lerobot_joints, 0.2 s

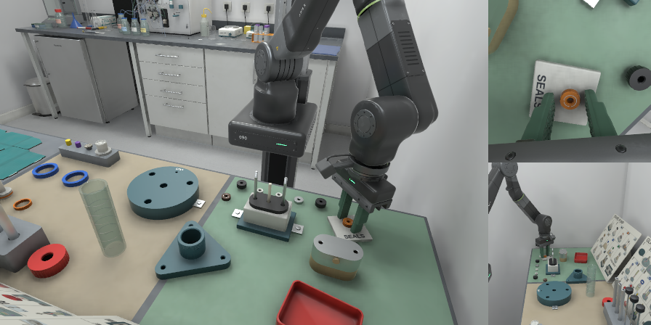R joints -41 49 91 0 40 91, 466 271 871, 0 -1 -100, -76 -65 1, 33. Torso joints 500. Base. Camera 940 200 1279, -80 -27 -54, -34 94 2
{"j1.pos": -41.4, "j2.pos": 48.6, "j3.pos": 91.2, "j4.pos": -0.1, "j5.pos": 40.5, "j6.pos": 91.1, "grip.pos": 30, "t1.pos": 499.6, "forward.pos": 0.0, "left.pos": 0.0, "turn_left.pos": 0.0}

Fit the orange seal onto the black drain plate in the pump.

{"j1.pos": -41.4, "j2.pos": 48.6, "j3.pos": 91.2, "j4.pos": -0.1, "j5.pos": 40.5, "j6.pos": 91.1, "grip.pos": 13, "t1.pos": 499.6, "forward.pos": 0.0, "left.pos": 0.0, "turn_left.pos": 0.0}
